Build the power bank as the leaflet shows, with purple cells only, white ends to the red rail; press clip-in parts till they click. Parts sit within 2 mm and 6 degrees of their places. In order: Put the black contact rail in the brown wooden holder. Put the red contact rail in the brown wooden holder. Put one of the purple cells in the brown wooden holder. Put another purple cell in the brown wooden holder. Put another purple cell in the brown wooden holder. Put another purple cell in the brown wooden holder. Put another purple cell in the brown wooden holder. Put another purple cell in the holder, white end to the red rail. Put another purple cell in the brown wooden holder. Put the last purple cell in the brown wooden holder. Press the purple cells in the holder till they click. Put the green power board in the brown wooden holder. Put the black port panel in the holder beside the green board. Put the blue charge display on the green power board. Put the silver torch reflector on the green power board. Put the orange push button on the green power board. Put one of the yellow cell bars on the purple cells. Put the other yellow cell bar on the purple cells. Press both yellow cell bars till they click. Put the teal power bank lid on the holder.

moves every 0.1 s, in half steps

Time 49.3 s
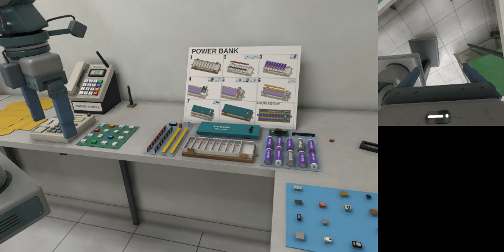C527 R435553363500600500575500434110e352468369

hold
B500500498
B500500492
B500500482
B500500471
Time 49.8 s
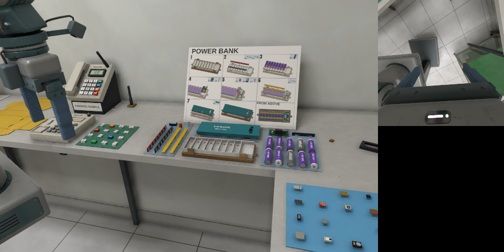C527 R435553362500600500574500433110e352468369

B500500463
R500500498 B501500456
B501500448
B501500441
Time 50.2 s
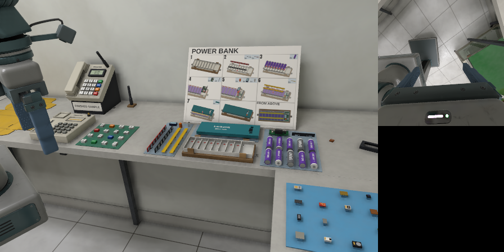C527 R433553353500600500567500426110e351468369

B500500435
B500500430
B500500424
B501500419
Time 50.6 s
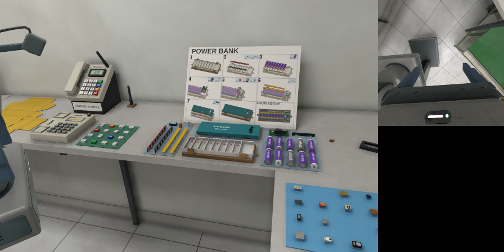C527 R427553336500600500549500413110e350468369

B501500416
B501500414
B501500413
B501500413
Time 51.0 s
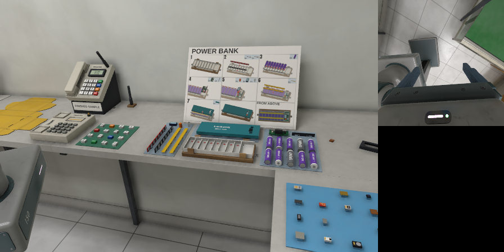C527 R415553319500600500526500404110e349468370

B501500414
B501500415
B500500418
B500500422
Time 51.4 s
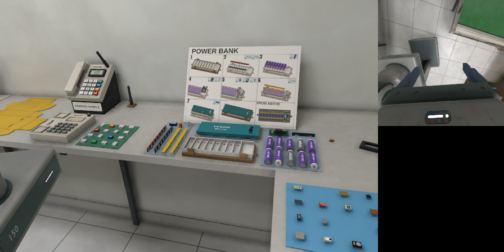C527 R400553306500600500502500400110e349468371

B501500427
B501500431
B501500437
B500500445
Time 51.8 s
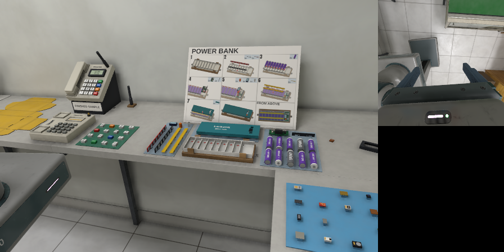C527 R386553298500600500482500402110e348468372

B500500453
B500500461
B501500469
B501500478
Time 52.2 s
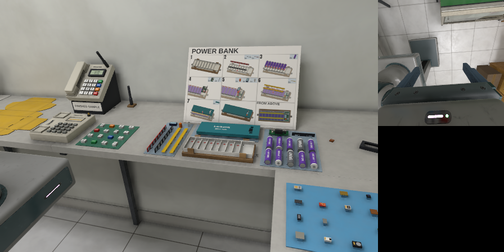C527 R376553294500600500470500404110e348468373

B500500487
R502500500 B501500497
B508500508
B520500522
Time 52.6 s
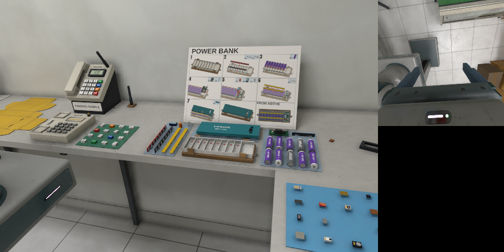C527 R375553294500600500468500405110e349468372

B533501536
B544502549
R504500501 B554503558
B561504563
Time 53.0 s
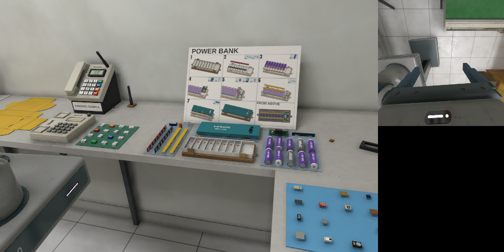C527 R403553293500600500481500402110e366468368

B565504567
B567504569
B566504568
B562504565
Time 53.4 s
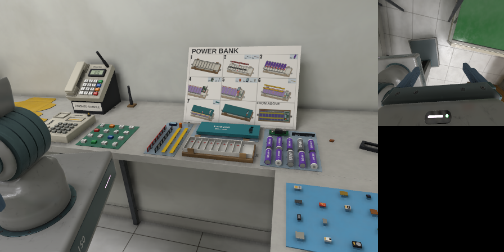C527 R445553299500600500501500400110e394468364

B556503559
B548503549
B538502538
B526501526
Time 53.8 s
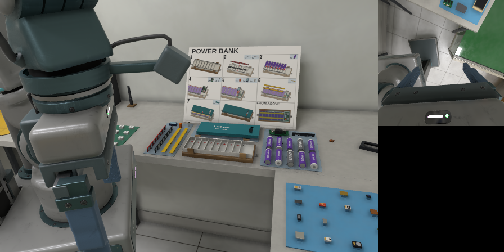C527 R477553309499600500516500401110e415468366

R496500499 B513501511
hold
hold
hold
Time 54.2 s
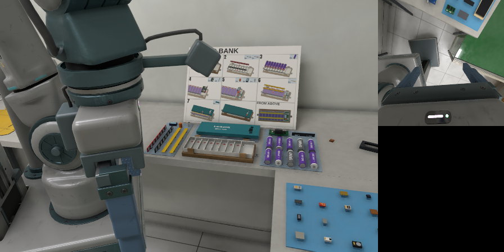C527 R480553310500600500518500402110e419468366

R500500500
hold
hold
hold
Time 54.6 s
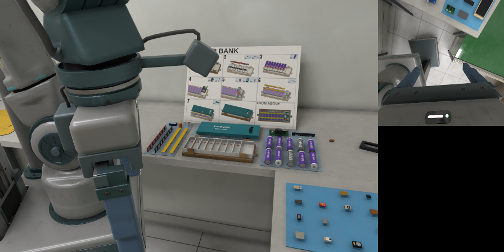C527 R480553310500600500518500402110e418468366

R504502511500498500500 B500500500
R507506527500496500500
R513514552500492500500
R519520576500488500500
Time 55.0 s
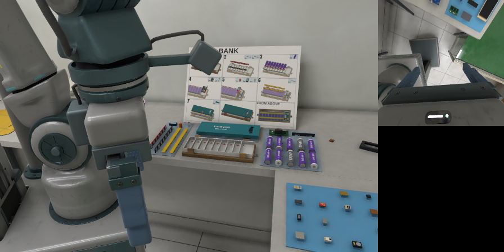C527 R481554314500600500520500402110e416468366

R527526599500484500500
R536528611500480500500
R546530622502480500500
R555530626502480500460
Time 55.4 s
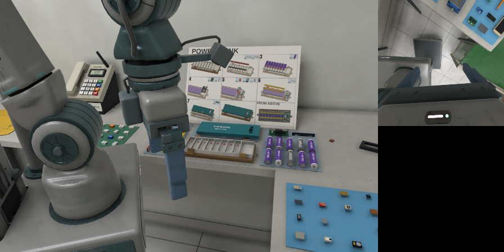C527 R489560338500600499533500406110e413469366

R564530631502480500460
R568530632502482500460
R566530633502482500460
R559530630502480500462
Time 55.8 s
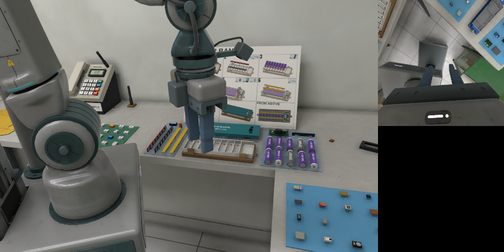C527 R502567365499600499546500411030e425467367

R550530625502480500500
R541530621502480500500
R531530616504480497500
R524530614504482497500
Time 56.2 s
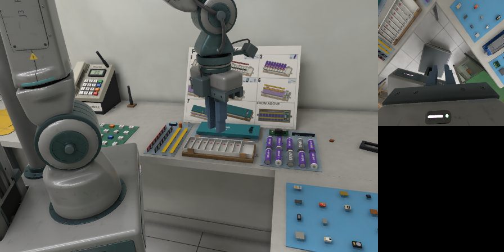C527 R510573390499600499558500419017e439466373

R513530607502482500500
R504530603502480500500
R495530598502480500500
R486530594502482500500
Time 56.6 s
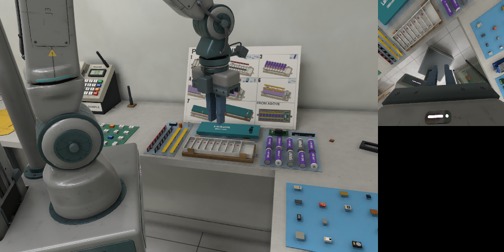C527 R511579411500600500569500427017e449467380

R475530592502482500500
R466530585502480500500
R455528579500480500500
R446528576500480500500
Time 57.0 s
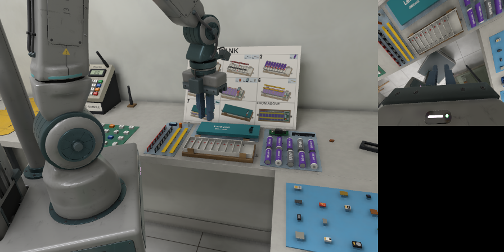C527 R504585429500600500578500438017e454468387

R437530572502482500500
R429530567502482500500
R422530562500482500500
R416528564500480500500
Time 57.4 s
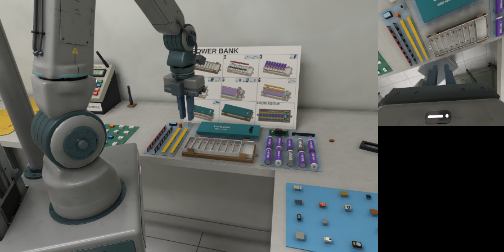C527 R490592443500600500586500449017e455470394

R420528565500480500500
R426530566500480502500
R437530570502482502500
R446530572502482502500
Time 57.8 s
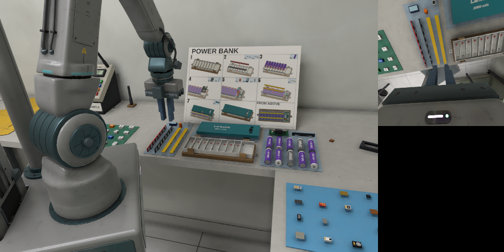C527 R475598457500600500592500461017e456473403

R455530567500482500500
R466530559500486500500
R479530540502490500500
R488528522
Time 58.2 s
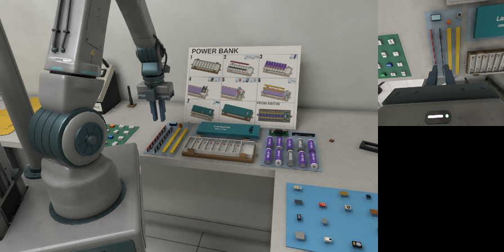C527 R467604469500600500596500471017e458478415

R494522509
R498514502500500500500
hold
hold
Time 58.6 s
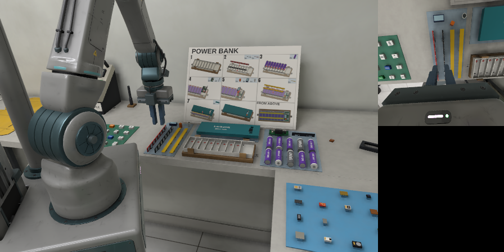C527 R466607470500600500596500472017e458479418

hold
R511506496
R521516492500502500500
R519526493
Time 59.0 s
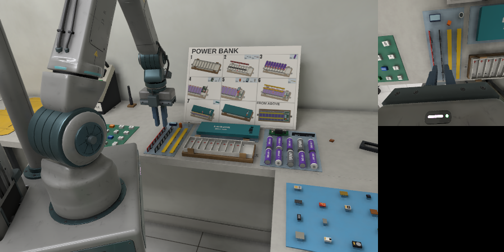C527 R469610470500600500596500471017e460480418

R510534496
R504538499
R502538500
R500530500
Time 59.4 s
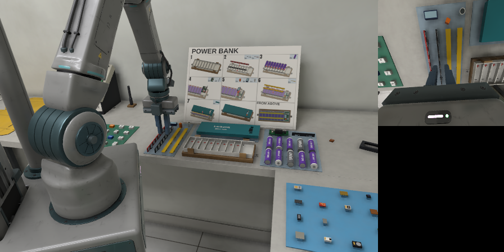C527 R470617469500600500596500471017e462484423

R500520498
R500510500
hold
hold
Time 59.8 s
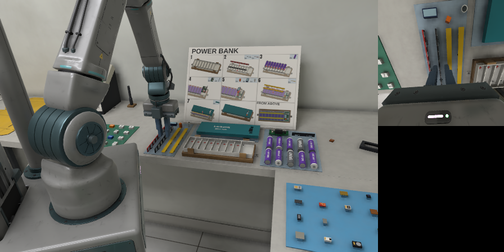C527 R470619469500600500596500471017e463485425

R500498498500500500483
hold
R500500500
hold
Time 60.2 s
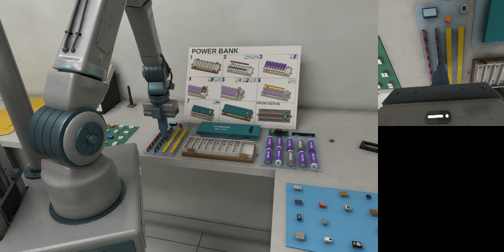C527 R470619469500600500596500471000e463485425

hold
hold
R500500498500500500517
hold
hold
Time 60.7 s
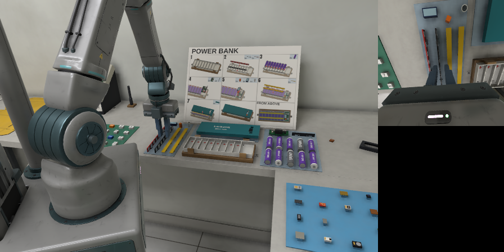C527 R470619469500600500596500471017e463485425

hold
R500492500
R500478500
R500468500
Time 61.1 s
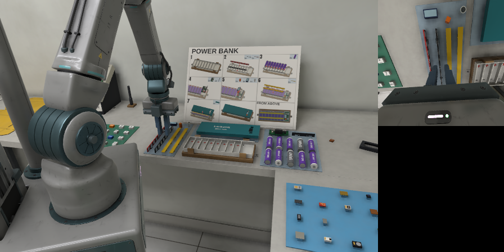C527 R470617469500600500596500471017e462484424

R500464500
R500472500
hold
hold
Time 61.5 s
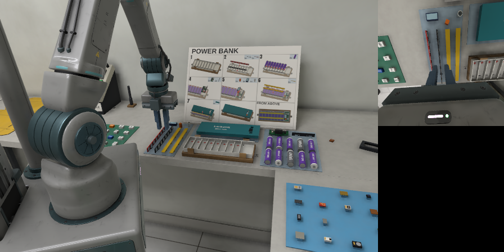C527 R470612469500600500596500471017e461481420

R500500500
hold
R500502500
R500510500
R500520500
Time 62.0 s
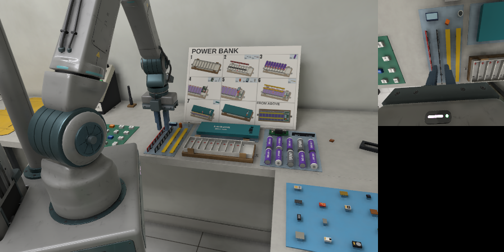C527 R470613469500600500596500471017e461482420

R500528500
R500530500
R500524500
R500514498
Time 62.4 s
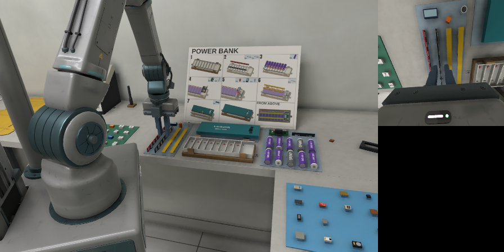C527 R470619470500600500596500471017e463485424

hold
hold
R500500500
R500500500500500500483
hold
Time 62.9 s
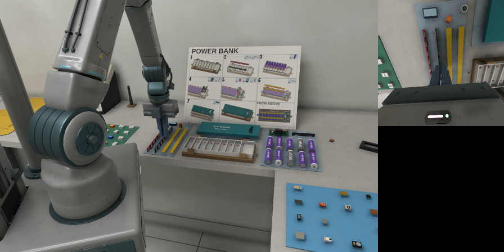C527 R470619469500600500596500471000e463485425

hold
hold
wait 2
R500500500500500500517
hold
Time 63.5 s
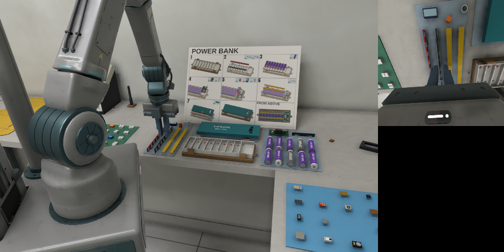C527 R470619469500600500596500471017e463485425

hold
hold
R500492500
R500478500
R500468500
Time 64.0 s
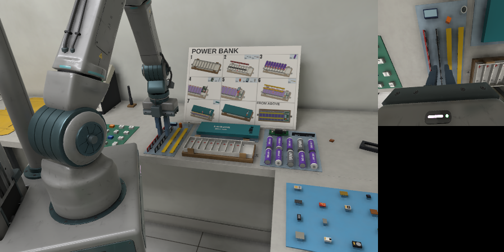C527 R469617470500600500596500471017e462484424

R502464498
R500472498
R500486500
hold
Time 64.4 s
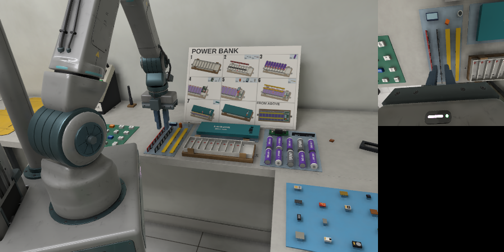C527 R470612469500600500596500471017e461481420

hold
hold
R500506500
R500514500
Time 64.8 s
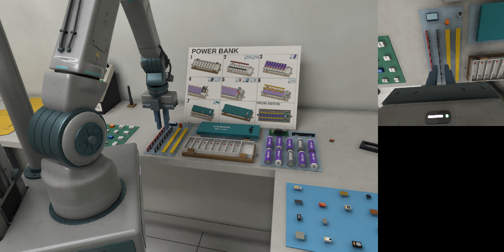C527 R470612469500600500596500471017e461481420

R500526500
R500532498
R500528498
R500518500
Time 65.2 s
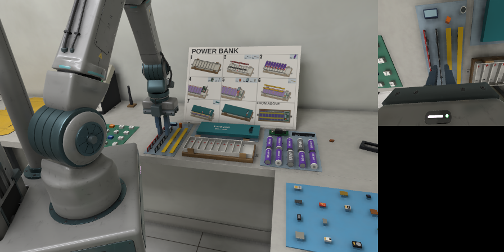C527 R470618469500600500596500471017e462484424

R500508500
hold
hold
R500500500500500500483
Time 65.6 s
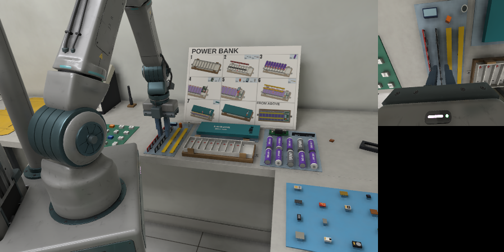C527 R470619469500600500596500471017e463485425

hold
hold
hold
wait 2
R500500500500500500517
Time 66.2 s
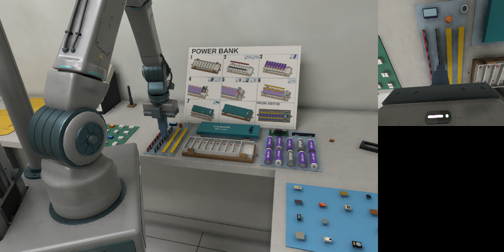C527 R470619469500600500596500471000e463485425

hold
hold
hold
R500492498
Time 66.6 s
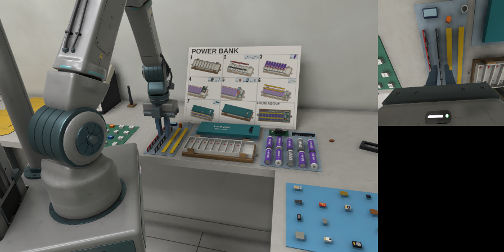C527 R470619469500600500596500471017e463485425

R500478498
R500468500
R500464500
R500472500
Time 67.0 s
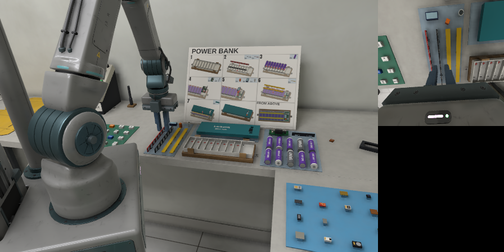C527 R470613469500600500596500471017e461482421

hold
hold
hold
R500506500
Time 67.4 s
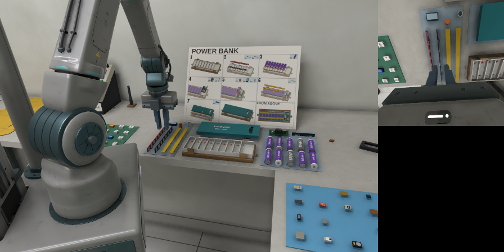C527 R470612469500600500596500471017e461481420

R502514500
R502524500
R500532500
R500528500
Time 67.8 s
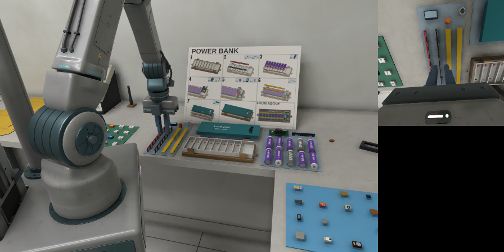C527 R470617469500600500596500471017e462484423

R500520498
hold
hold
R500500500
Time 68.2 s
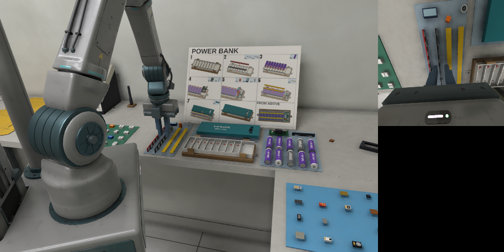C527 R470619469500600500596500471017e463485425

R500500500500500500483
hold
R500500500
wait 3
R500500500500500500517
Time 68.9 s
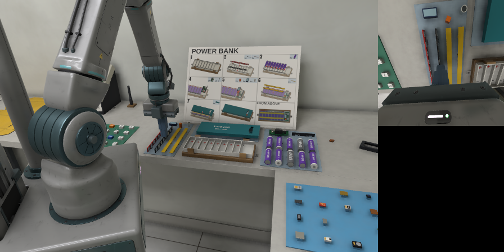C527 R470619469500600500596500471000e463485425

hold
hold
hold
R500492498
